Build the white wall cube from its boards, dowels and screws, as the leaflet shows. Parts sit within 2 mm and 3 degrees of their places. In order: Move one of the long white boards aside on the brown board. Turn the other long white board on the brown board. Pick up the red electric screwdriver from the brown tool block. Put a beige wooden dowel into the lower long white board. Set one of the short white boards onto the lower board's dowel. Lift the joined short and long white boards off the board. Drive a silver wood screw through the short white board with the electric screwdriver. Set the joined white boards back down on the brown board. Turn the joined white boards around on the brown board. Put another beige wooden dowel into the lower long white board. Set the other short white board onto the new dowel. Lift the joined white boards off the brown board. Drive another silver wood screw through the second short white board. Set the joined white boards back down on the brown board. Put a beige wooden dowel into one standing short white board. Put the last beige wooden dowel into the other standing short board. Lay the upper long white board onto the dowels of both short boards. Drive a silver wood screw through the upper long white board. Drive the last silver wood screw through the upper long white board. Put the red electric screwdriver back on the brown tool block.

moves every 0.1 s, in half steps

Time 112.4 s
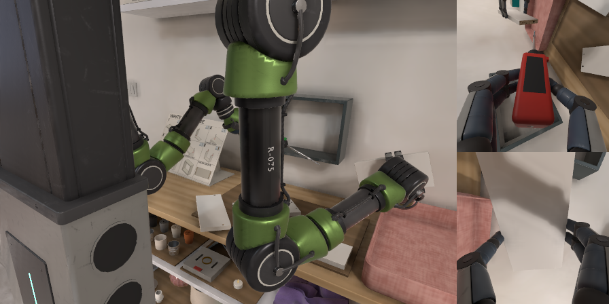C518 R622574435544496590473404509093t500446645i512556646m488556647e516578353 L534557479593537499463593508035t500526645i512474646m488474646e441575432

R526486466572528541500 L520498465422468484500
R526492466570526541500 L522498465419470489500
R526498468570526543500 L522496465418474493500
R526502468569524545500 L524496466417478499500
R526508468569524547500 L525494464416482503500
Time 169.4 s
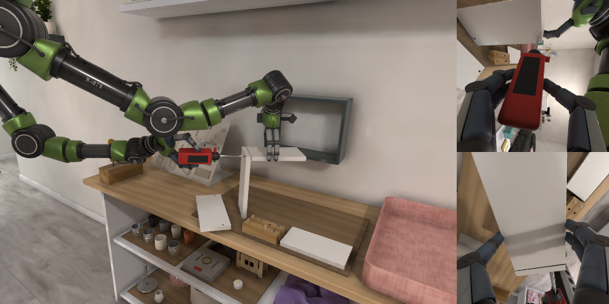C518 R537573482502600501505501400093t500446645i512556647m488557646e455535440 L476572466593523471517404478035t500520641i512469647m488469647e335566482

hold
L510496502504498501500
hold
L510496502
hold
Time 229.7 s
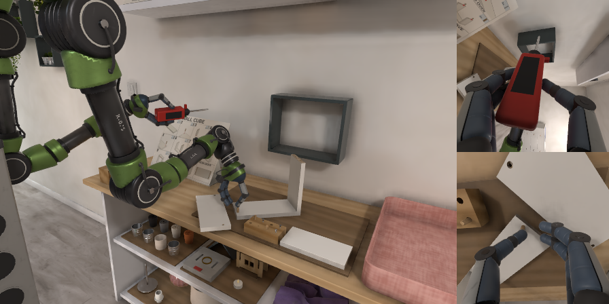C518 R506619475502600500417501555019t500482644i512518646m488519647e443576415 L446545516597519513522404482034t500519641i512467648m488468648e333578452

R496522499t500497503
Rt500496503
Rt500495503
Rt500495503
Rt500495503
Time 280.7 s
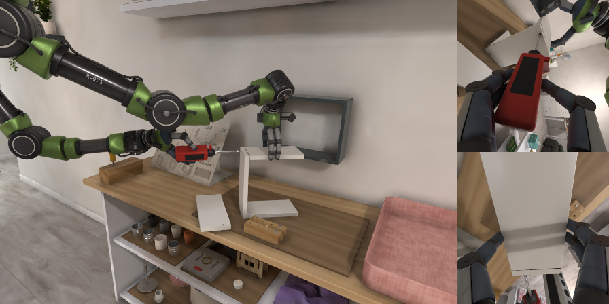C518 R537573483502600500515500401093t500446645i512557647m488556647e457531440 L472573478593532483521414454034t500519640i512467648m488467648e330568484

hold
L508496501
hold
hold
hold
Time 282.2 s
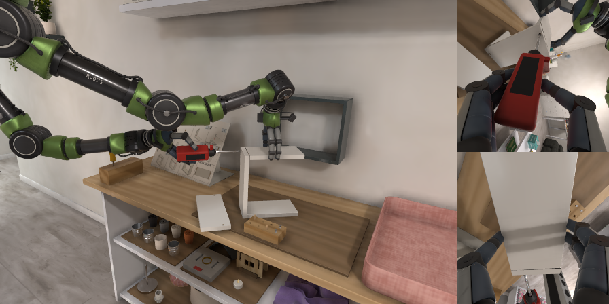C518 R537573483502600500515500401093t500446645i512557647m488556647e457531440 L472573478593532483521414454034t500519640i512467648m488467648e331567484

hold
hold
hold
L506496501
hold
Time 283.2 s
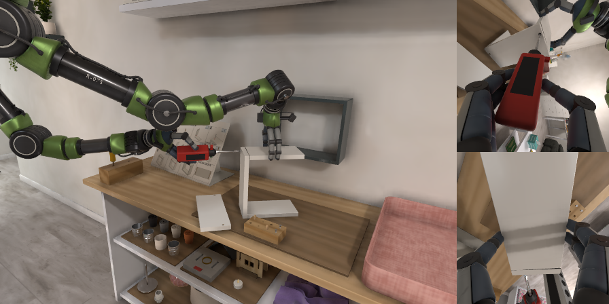C518 R537573483502600500515500401093t500446645i512557647m488556647e457531440 L473573478593532482521414454035t500519641i512467648m488468648e331567484

hold
hold
hold
hold
L506496503
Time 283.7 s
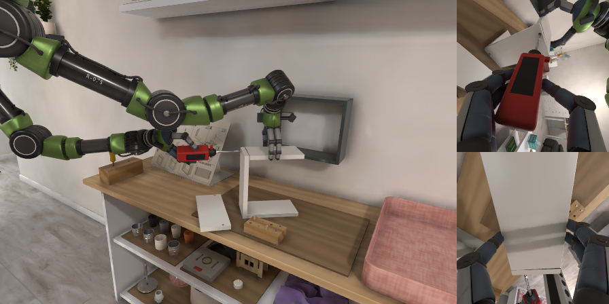C518 R537573483502600500515500401093t500446645i512557647m488556647e457531440 L473573478593532482521414454035t500519641i512467648m488468648e331567484

L506496503502502500500
hold
L507494505
L507494505504502499500
hold
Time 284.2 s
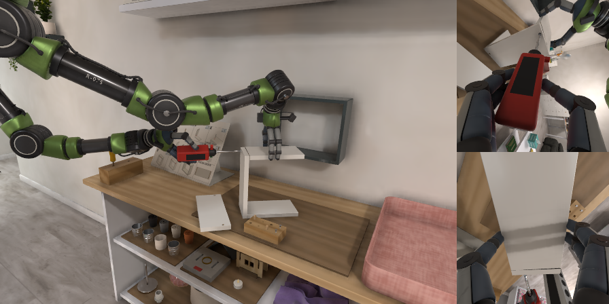C518 R537573483502600500515500401093t500446645i512557647m488556647e457531440 L473573479593532481521414454035t500519641i512467648m488468648e331567484

L507496505
L507496505502502500500
hold
L507494505502502500500
hold
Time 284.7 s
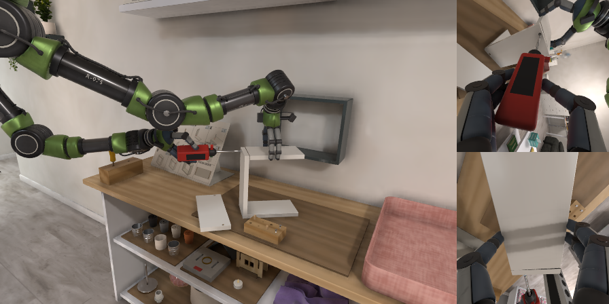C518 R537573484502600500514500401093t500446645i512557647m488556647e457531440 L473573479593532480520414454035t500519641i512467648m488468648e331567484

L507496505502502498500
L509496504
Rt500541493i500462497 L509496506502504500500
Ri500464497m500464497
R486498499
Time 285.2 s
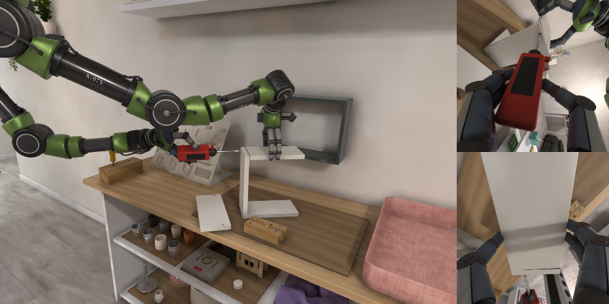C518 R537573483502600500514500401093t500446645i512557647m488556647e457531440 L473573480592532479519414453035t500519641i512467648m488468648e332566485

L508494503
L508496503502502498500
L509496504
L509496504
L509494506502502500500
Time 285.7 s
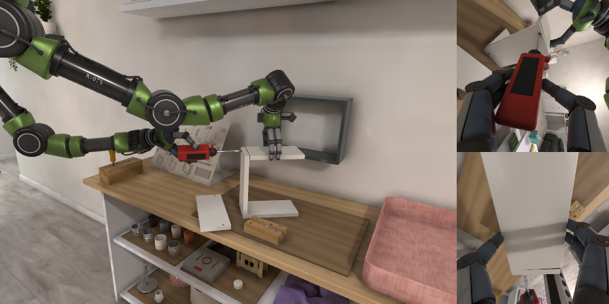C518 R537573484502600500514500401093t500446645i512557646m488556647e457530440 L473573480592532478519414453035t500519641i512467647m488468648e333566486

hold
L509494506504502501500
hold
hold
L508496501
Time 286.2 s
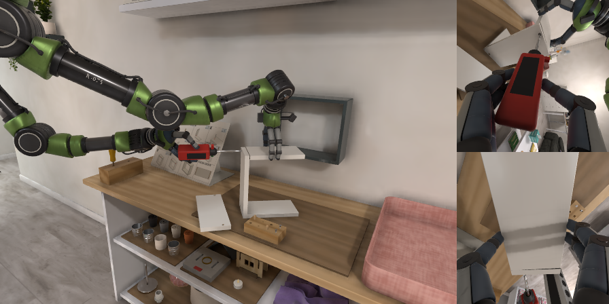C518 R537573483502600500514500401093t500446645i512557646m488556647e457530440 L473573481592532477519414453034t500519641i512467648m488468648e333566486

hold
hold
hold
hold
hold
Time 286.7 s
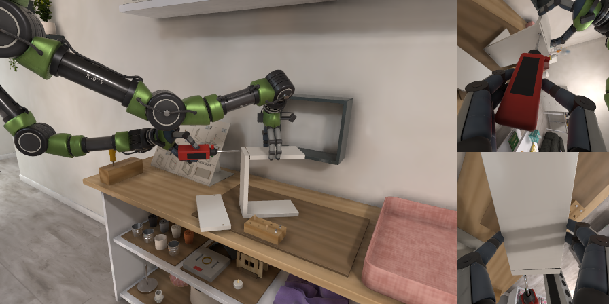C518 R537573483502600500514500401093t500446645i512557646m488556647e457530440 L473573481592532477519414453035t500519641i512467648m488468648e333566486

hold
hold
hold
hold
hold
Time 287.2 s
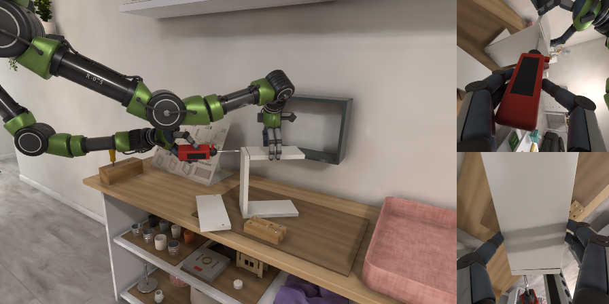C518 R537573483502600500514500401093t500446645i512557646m488556647e457530440 L473573481592532477519414453035t500519641i512467648m488468648e333566486

hold
hold
hold
hold
hold
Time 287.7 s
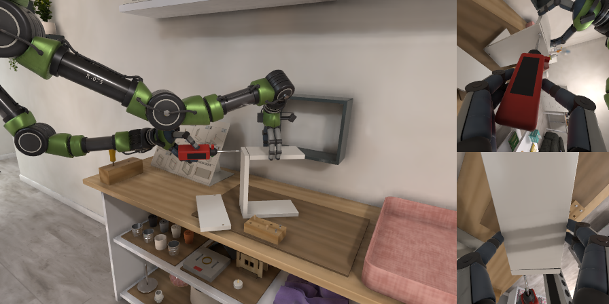C518 R537573483502600500514500401093t500446645i512557646m488556647e457530440 L473573481592532477519414453035t500519641i512467648m488468648e333566486

L508496501
hold
hold
hold
L509494504
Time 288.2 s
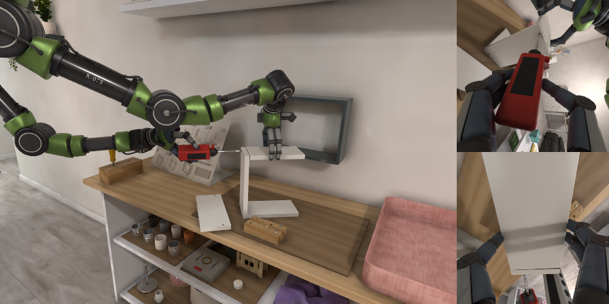C518 R537573483502600500515499401093t500446645i512557646m488556647e457530440 L473573481592532477519414453035t500519641i512467648m488468648e333566486

hold
hold
L510496502502502498500
hold
hold
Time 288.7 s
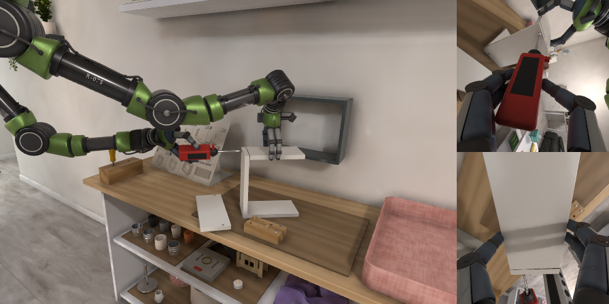C518 R537573483502600500514499401093t500446645i512557646m488556647e457530440 L474573481592532476518414453035t500519641i512467647m488468648e334565486

hold
hold
L510494502
hold
hold
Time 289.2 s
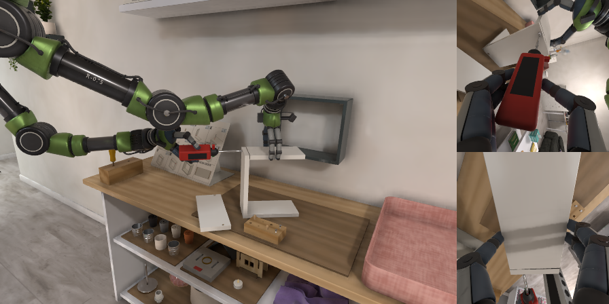C518 R537573483502600500514499401093t500446645i512557646m488556647e457530440 L474573481592532476518414453035t500519641i512467647m488468648e334565486

hold
L510494502
hold
hold
hold
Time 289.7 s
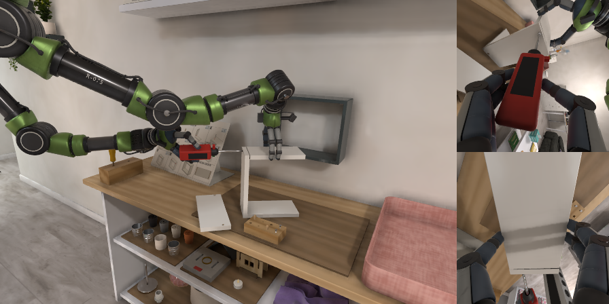C518 R537573483502600500514499401093t500446645i512558646m488556647e457530440 L474573481592532476518414453035t500519641i512467647m488468648e335565486

L509494504
hold
hold
hold
hold
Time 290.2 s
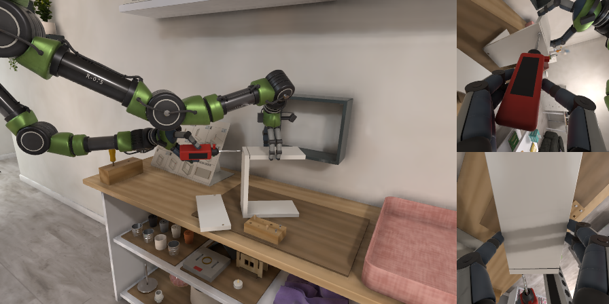C518 R537573483502600500514499401093t500446645i512558646m488556647e457530440 L475573481592532476518414453035t500519641i512467647m488468648e335565487

hold
hold
hold
hold
hold
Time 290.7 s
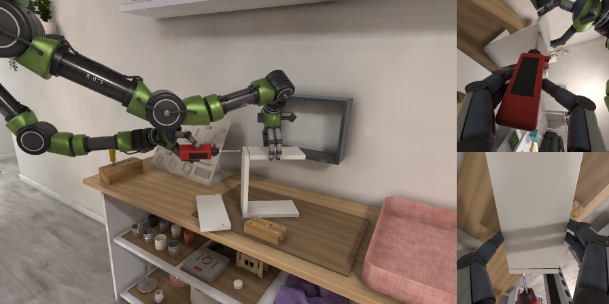C518 R537573483502600500514499401093t500446645i512558646m488556647e457530440 L475573481592532476518414453035t500519641i512467647m488468648e335565487

hold
hold
hold
hold
hold
